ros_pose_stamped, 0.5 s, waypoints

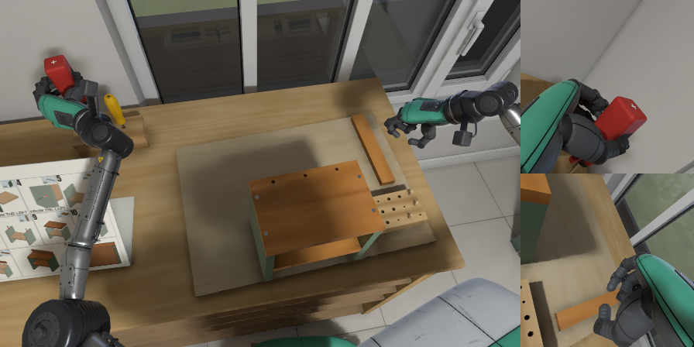R 571 -197 188, -1 0 -100, 60 80 0, 10, tips 17 29 106, 18 65 108, 7 43 74, -10 41 66, -21 39 59. L 676 562 313, 96 18 -21, 15 -98 -12, 36, tips 24 -20 125, 20 -72 126, 4 -70 126, -14 -67 122, -27 -64 109. Base. Camera 98 175 880, 50 -3 -87, -6 -100 1
right_pose: {position: {x: 0.5709, y: -0.1969, z: 0.1878}, orientation: {x: -0.317, y: -0.949, z: 0.001, w: 0.004}}
right_gripper: {position: 0.0096}
right_thumb: {thumb_x: 0.0172, thumb_y: 0.0293, thumb_z: 0.1063}
right_index: {index_x: 0.0178, index_y: 0.0648, index_z: 0.1080}
right_middle: {middle_x: 0.0066, middle_y: 0.0431, middle_z: 0.0742}
right_ring: {ring_x: -0.0097, ring_y: 0.0406, ring_z: 0.0656}
right_little: {little_x: -0.0213, little_y: 0.0385, little_z: 0.0591}
left_pose: {position: {x: 0.6757, y: 0.5623, z: 0.3133}, orientation: {x: -0.779, y: -0.023, z: -0.619, w: 0.095}}
left_gripper: {position: 0.0361}
left_thumb: {thumb_x: 0.0240, thumb_y: -0.0196, thumb_z: 0.1249}
left_index: {index_x: 0.0199, index_y: -0.0718, index_z: 0.1263}
left_middle: {middle_x: 0.0037, middle_y: -0.0696, middle_z: 0.1256}
left_ring: {ring_x: -0.0136, ring_y: -0.0671, ring_z: 0.1218}
left_little: {little_x: -0.0270, little_y: -0.0638, little_z: 0.1092}
base: {forward: 0.0000, left: 0.0000, turn_left: 0.000}

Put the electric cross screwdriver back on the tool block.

right_pose: {position: {x: 0.5709, y: -0.1974, z: 0.1875}, orientation: {x: -0.317, y: -0.949, z: 0.001, w: 0.005}}
right_gripper: {position: 0.0097}
right_thumb: {thumb_x: 0.0172, thumb_y: 0.0288, thumb_z: 0.1064}
right_index: {index_x: 0.0180, index_y: 0.0644, index_z: 0.1079}
right_middle: {middle_x: 0.0066, middle_y: 0.0431, middle_z: 0.0744}
right_ring: {ring_x: -0.0098, ring_y: 0.0402, ring_z: 0.0649}
right_little: {little_x: -0.0211, little_y: 0.0385, little_z: 0.0592}
left_pose: {position: {x: 0.7126, y: 0.6061, z: 0.2613}, orientation: {x: -0.770, y: -0.109, z: -0.606, w: 0.167}}
left_gripper: {position: 0.0214}
left_thumb: {thumb_x: 0.0233, thumb_y: -0.0376, thumb_z: 0.1212}
left_index: {index_x: 0.0207, index_y: -0.0612, index_z: 0.1239}
left_middle: {middle_x: 0.0041, middle_y: -0.0644, middle_z: 0.1239}
left_ring: {ring_x: -0.0126, ring_y: -0.0662, ring_z: 0.1210}
left_little: {little_x: -0.0269, little_y: -0.0638, little_z: 0.1092}
